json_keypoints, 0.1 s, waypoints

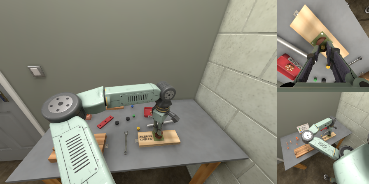R 616 -113 87, 0 0 -100, -77 64 0, 20. Base. Camera 246 0 548, 86 0 -51, 0 -100 0
{"arm": {"points": [615.9, -113.0, 207.3, 631.5, -125.5, 87.3, 600.7, -99.9, 87.3]}, "base": [0.0, 0.0, 0.000]}

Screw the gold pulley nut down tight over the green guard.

{"arm": {"points": [614.7, -111.9, 207.3, 633.2, -120.0, 87.3, 596.4, -104.1, 87.2]}, "base": [0.1, 0.1, 0.000]}
